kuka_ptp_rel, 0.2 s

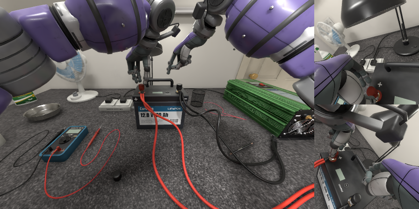R joints 137 27 -65 69 85 -90 10, 617 -95 257, -3 -3 -100, 83 55 -4, 0, tips 33 78 94, 29 110 121, 5 41 64, -10 37 59. L joints 148 11 -88 66 72 -110 90, 614 62 232, 0 0 -100, -72 -69 0, 29, tips 15 -25 124, 23 -68 126, 6 -68 125, -10 -40 66. Torso joints 340. Base. Head 0 29. Camera 201 0 347, 88 0 -48, 0 -100 0

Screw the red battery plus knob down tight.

R: PTP_REL {A1 -0.01, A2 0.07, A3 0.02, A4 0.08, A5 0.02, A6 -0.01, A7 0.01}
L: PTP_REL {A1 -1.07, A2 0.53, A3 -0.02, A4 1.63, A5 -0.32, A6 0.11, A7 1.40}
L: GRIP(28.7)
